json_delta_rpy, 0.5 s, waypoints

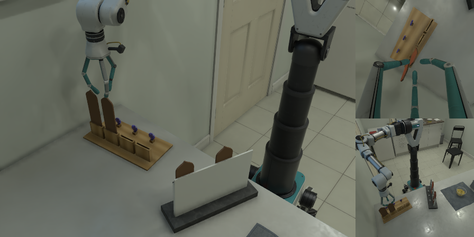R 519 -555 1016, 0 0 -100, 100 2 0, 34, tips 0 -23 200, 20 12 199, -20 12 199. Base. Camera 1206 256 1682, -65 -46 -61, -57 82 -1

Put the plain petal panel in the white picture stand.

{"arm": {"position": {"x": -0.3, "y": 0.1, "z": -52.5}, "rotation": {"roll": 0.1, "pitch": 0.2, "yaw": 0.0}, "grip": 0.10, "thumb": {"thumb_x": 0.0, "thumb_y": 10.2, "thumb_z": 0.0}, "index": {"index_x": -5.7, "index_y": -3.8, "index_z": 0.0}, "middle": {"middle_x": 7.6, "middle_y": -3.9, "middle_z": 0.0}}, "base": {"forward": 0.0, "left": 0.1, "turn_left": 0.0}}
